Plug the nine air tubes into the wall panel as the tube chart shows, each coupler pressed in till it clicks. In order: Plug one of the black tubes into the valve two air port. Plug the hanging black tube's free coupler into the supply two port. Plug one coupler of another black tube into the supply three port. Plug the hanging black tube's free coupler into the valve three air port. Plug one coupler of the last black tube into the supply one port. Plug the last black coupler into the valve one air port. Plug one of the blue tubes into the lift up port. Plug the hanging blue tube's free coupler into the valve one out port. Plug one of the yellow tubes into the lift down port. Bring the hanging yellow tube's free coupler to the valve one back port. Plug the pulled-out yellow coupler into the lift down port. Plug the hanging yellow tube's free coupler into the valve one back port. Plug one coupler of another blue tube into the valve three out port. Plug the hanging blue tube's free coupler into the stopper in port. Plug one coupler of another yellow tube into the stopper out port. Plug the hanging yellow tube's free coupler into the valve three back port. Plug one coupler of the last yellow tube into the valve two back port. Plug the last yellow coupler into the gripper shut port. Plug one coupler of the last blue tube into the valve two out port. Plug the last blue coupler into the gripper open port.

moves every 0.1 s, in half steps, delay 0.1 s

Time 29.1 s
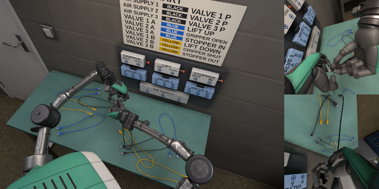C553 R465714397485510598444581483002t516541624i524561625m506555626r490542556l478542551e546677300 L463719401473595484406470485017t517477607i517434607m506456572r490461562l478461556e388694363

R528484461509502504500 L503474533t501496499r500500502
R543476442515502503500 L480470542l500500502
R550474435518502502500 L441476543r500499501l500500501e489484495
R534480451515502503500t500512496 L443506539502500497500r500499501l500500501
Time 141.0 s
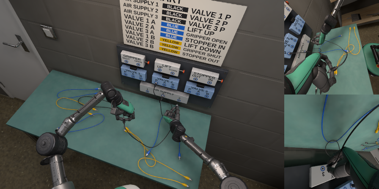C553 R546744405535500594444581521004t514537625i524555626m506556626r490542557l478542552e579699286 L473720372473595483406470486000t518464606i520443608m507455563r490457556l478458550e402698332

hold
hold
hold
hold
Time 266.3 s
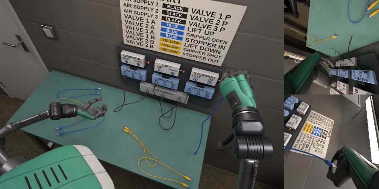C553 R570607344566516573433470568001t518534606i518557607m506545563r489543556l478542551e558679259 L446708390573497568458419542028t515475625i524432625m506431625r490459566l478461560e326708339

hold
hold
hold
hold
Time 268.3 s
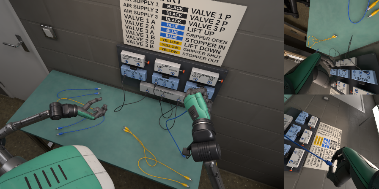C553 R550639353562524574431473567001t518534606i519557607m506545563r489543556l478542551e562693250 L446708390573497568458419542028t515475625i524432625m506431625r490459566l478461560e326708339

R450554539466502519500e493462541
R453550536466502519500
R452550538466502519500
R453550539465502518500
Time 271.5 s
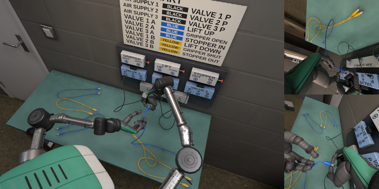C553 R506719390509595469436529571001t518534606i520557607m506545563r489543556l478542551e539687312 L495713374573497568458419541028t515475625i524431625m506431625r490459566l478461560e374713369

hold
hold
hold
hold
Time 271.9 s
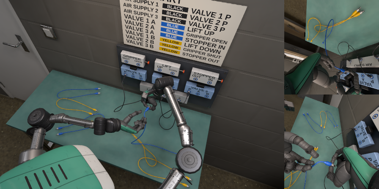C553 R506719390509595469436529571001t518535606i520557607m506545563r489543556l478542551e539687312 L495713374573497568458419541028t515475625i524431625m506431625r490459566l478461560e374713369

hold
hold
Li500501501
L503500502500498500500
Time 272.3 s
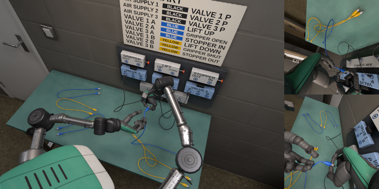C553 R506719390509595469436529571001t518535606i519557607m506545563r489543556l478542551e539687312 L495713374573497568458419542028t515475625i524431625m506431625r490459566l478461560e374713369

L523500513501486498500
L542498523502476497500
L540502531503480499500i500500499
L521506533
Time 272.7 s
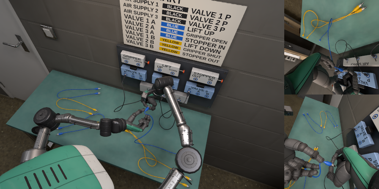C553 R506719390509595469436529571001t518535606i519557607m506545563r489543556l478542551e539687312 L501713377565496576453419536028t515475625i524432626m506431625r490459566l478461560e381713370

L502510530
L494510524
L492508516
L493506510
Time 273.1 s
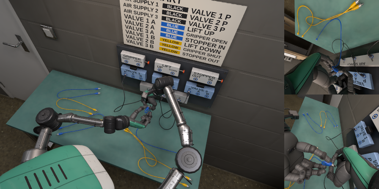C553 R506719390509595469436529571001t518535606i519557607m506545563r489543556l478542551e539687312 L501715383564496577453419535029t515475625i524431625m506431625r490459566l478461560e383713370

L497504505
hold
hold
hold
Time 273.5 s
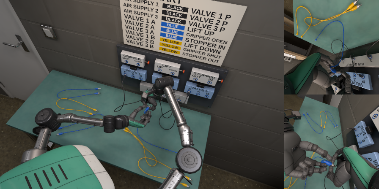C553 R506719390508595469436529571001t518535606i519557607m506545563r489543556l478542551e539687312 L501716384564496577453419535029t515475625i524431625m506431625r490459566l478461560e381714370

Li501501500
Lt500499500
Lt500494500i500505500m500505500
Li499505500
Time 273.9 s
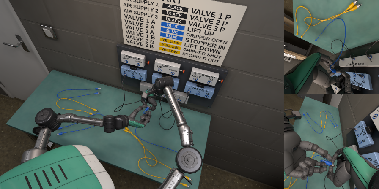C553 R506719390508595469436529571001t518535606i519557607m506545563r489543556l478542551e539687312 L501716384564496577453419535028t515474625i525431625m506431625r490459566l478461560e381714370

Lt500495500i499505500m500505500
Lt500495500i500506500m500505500
Lt500495500m500505500
Lt500495500i500506500m500505500
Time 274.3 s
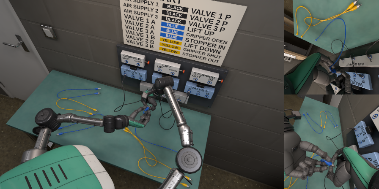C553 R506719390508595469436529571001t519535606i519557607m506545563r489543556l478542551e539687312 L501716384564496577453419535014t515467625i524438626m506438625r490459566l478461560e381714370

Lt500499500i500506500m500505500
Li500507499m500505500
Lt500500499i499508499m500505500
Li499507499m500505500
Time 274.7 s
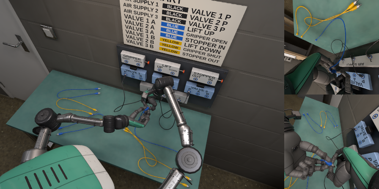C553 R506719390508595469436529571001t518535606i519557607m506545563r489543556l478542551e539687312 L501716384564496577453419535008t515467625i525443626m506445625r490459566l478461560e381714370

Li499501499m500503500
Lt501490498i499504498m500503498
Lt501483495i498507497m500505496r500500497l501500497
hold
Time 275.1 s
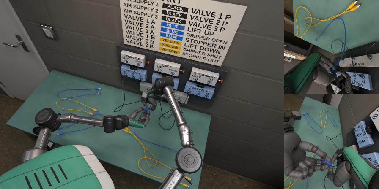C553 R506719390508595469436529571001t518535606i520557607m506545563r489543556l478542551e539687312 L501716384564496577453419535007t515468625i524445626m506447626r490459566l478461560e381714370

Lt501486496r500500497
Lr500500497l501500497
Rt501507497
Rt500503499i500496498 Lt501488497m499505498r500500497
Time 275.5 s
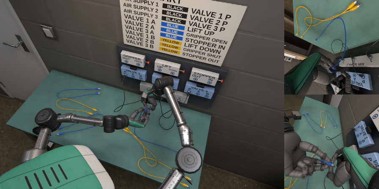C553 R506719390509595469436529571001t518535606i520557607m506545563r489543556l478542551e539687312 L501716384564496577453419535005t515465624i524444626m507446625r491460561l479461555e381714370

Rt500499500i500500501 Lt501489497i498507498r499500497l500500498
Ri500501500 Ll500500498
Rt500498500i500502500 Lr500499498l500499498
Rt500498500i500502499
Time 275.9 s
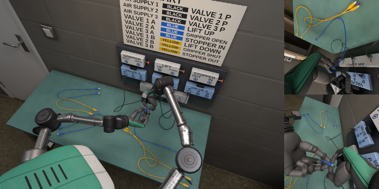C553 R506719390509595469436529571003t518533606i519558607m506545563r489543556l478542551e539687312 L501716384564496577453419535004t515465625i524444626m506447625r490460558l479461553e381714370

Rt500496500i500503500 Lr500499499l500499499
Rt500495500i499508500m500499505r500498504l500500502 Lr499499499l500499499
Rt499497500i498506500m500498507r500499503l500499504
Rt499498500m500499507r501497504l501497504
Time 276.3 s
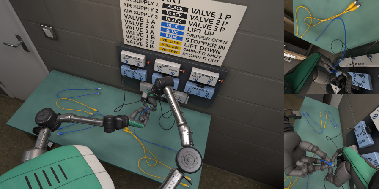C553 R506719390509595469436529571011t518528606i519564607m507544566r490542558l478542552e539687311 L501716384564496577453419535004t515465625i524444626m506447625r490459557l479459552e381714370

Ri499501500m500500506r500499505l501498505 Li498508497r500499499l500499499
R502498501i500500501m500501504l500500503
R502498504m500501503r500501503l500501503
R507486514r500500502l501500502 L484490499500504500500t501488496m500504498r500499500
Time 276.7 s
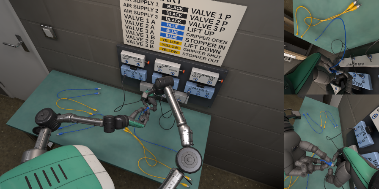C553 R506719390508595469436529571013t517527606i517566608m507543573r490540564l478540557e539687312 L501716384564496577453419535004t515465625i524444626m506447625r490458556l478458551e381714370

R515470529r500500502l501500501 L455476499498510499500
R540464523l501499501 L432466501498516499500i498508497
R570474503 L424462503499518502500t501487496i498509497m500505498
R579496478501508503500e537500469 L444470502499514502500
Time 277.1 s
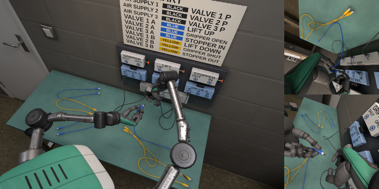C553 R513714394508595468436529571013t517527606i517566608m507544574r490540566l479539559e534686315 L491711384570496571456420539004t515465624i524444626m506447625r490457556l478458551e371712369

R565520459505520508500 L478484497
R550536449508528510500 L498496499
R543544445507532512500
R540544442507534512500
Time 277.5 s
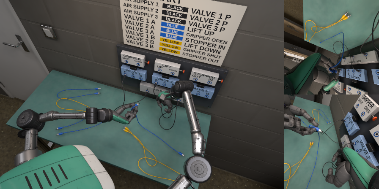C553 R526719386499596472447523581013t517527606i517566608m507544574r490540566l479539560e546688304 L486708384573497568458419542003t515465624i524444626m506447625r490457556l478458551e363711367

R538542441507534512500
R540542442507534512500
R540544442507532512500
R542544444507532512500
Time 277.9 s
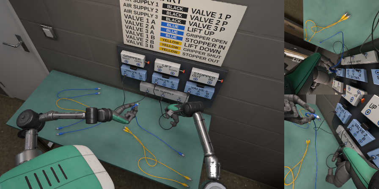C553 R532727375486597478465516592013t517527606i517566608m507544574r490540566l479539560e559696284 L486708384573497568458419542003t515465624i524444626m506447625r490457556l478458551e363711367

R542544444506534513500
R542544444506534513500
R540542442507534512500
R540542442507534512500
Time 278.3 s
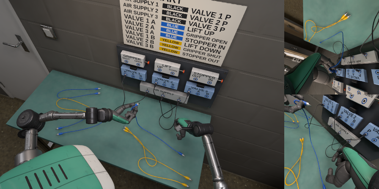C553 R542738362472595490491508599013t517527606i517566608m507544574r490540566l479539560e564703263 L486708384573497568458419542003t515465624i524444626m506448625r490457556l478458551e363711367

R539546444508532513500
R539548444507532512500
R538548446507534512500
R531542456506530509500
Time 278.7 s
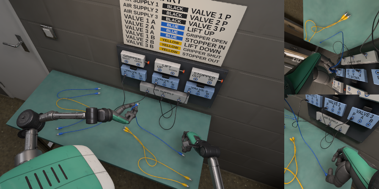C553 R550748350463593503515502599013t517527606i517566608m507544574r490540566l479539560e562707243 L486708384573497568458419542003t515465624i524444626m506448625r490457556l478458551e363711367

R524532468505522508500
R513520480504512505500
R507512490501506503500
R503506495
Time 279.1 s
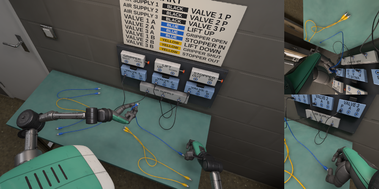C553 R554754344460591512529500596013t517527606i517566608m507544574r490540566l479539560e558709231 L486708384573497568458419542003t515465624i524444626m506448625r490457556l478458551e363711367

hold
hold
hold
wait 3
R498522506500510500500
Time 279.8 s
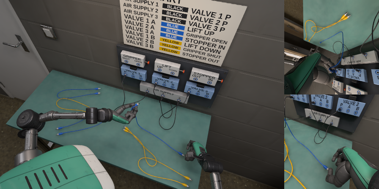C553 R555754344460591512529501596013t517527606i517566608m507544574r490540566l479539560e558709231 L486708384573497568458419542003t515465624i524444626m506448625r490457556l478458551e363711367

R495544511500522500500
R491558513500526500500
R491562513501528498500
R491560513501528498500
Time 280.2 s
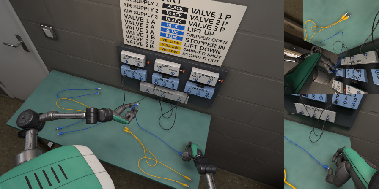C553 R554764347462591518543501590013t517527606i517566608m507544574r490540566l479539560e558709232 L486708384573497568458419542003t515465624i524444626m506448625r490457556l478458551e363711367

R494552513500524500500
R496540507500514500500
R499530502
R501522498
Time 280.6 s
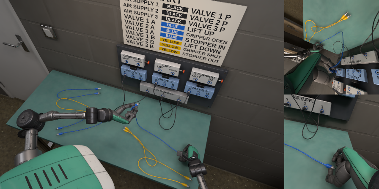C553 R553774349464591523555500584013t517527606i517566608m507544574r490540566l479539560e560709235 L486708384573497568458419542003t515465624i524444626m506448625r490457556l478458551e363711367

R501518498
hold
R498506499
hold
Rt500500501
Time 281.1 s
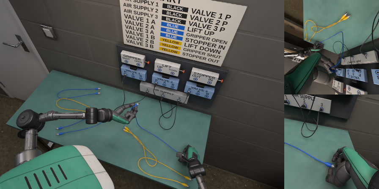C553 R553777349465591524555499584012t517527606i518566607m507544574r490540566l479539560e560709236 L486708384573497568458419542003t515465624i524444626m506448625r490457556l478458551e363711367

Rt500502501i500498501
Rt500505501i500496501
Ri500495500
Ri501495500
Rt499502500i500495500
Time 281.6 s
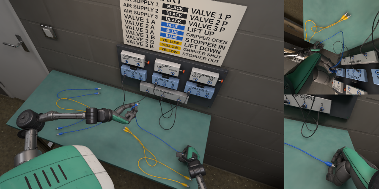C553 R553776349465591524555500584007t518531606i518562607m507544574r490540566l479539560e560709236 L486708384573497568458419542003t515465624i524444626m506448625r490457556l478458551e363711367

R500504500t499502500i500496500
R500502500t499502500i500496500
Rt499500500i500499500
Rt500503498i501497498m500500498r500500499l500500499
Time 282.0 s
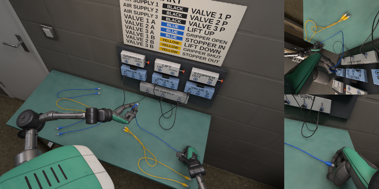C553 R553776349465591523555500584003t518533606i518558608m507544574r490540566l479539560e560709236 L486708384573497568458419542003t515465624i524444626m506448625r490457556l478458551e363711367

Rt500507496i501494496m500500497r500500497l500500497
Rt501508496i502493496m500500497l501500497
Rt501507497i501493497m500500497r500500497
Rt500502500i500497500m500500497r500500497l501501497 L502496501500498500500
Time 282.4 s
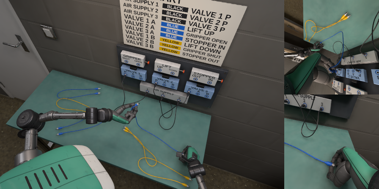C553 R553777349465591523555500584001t518534605i519557606m507544571r490540563l479539557e560709236 L486708384573497568458419542003t515465624i524444626m506448625r490457556l478458551e363711367

R500496500m500500497 L516486508500490500500
R501490498t500503499i501496499m500500497r500500497l500500498 L535474516499480502500
R500478500t500502499m500500497r500501497l500500498 L549462520499472502500
R500462500m500500497l500500498 L557454523499466502500
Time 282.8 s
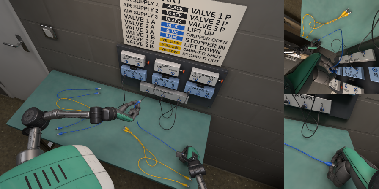C553 R553775349465591523555500584002t518534606i519557608m507544567r490540560l479540554e560709235 L490705387566498575455419538003t515465624i524444626m506448625r490457556l478458551e369709368

R501442498m500500497r500501498l500501498 L558452524497464501500
R500430500500498500500m500501498r500501499 L559454527497464501500
R490438508497486501500 L557456537500468500500
R482454517493474503500t500503498i500495497r500501499l500501499 L556462553500472500500
